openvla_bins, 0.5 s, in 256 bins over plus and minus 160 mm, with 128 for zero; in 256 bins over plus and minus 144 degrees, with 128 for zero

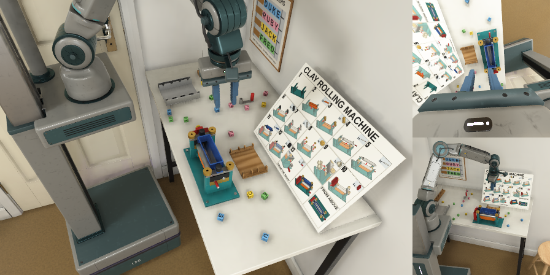R 47 -91 755, 6 65 76, -98 20 -9, 30. Camera 796, 0 -70 -72

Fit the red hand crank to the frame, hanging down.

150 103 231 138 141 135 70
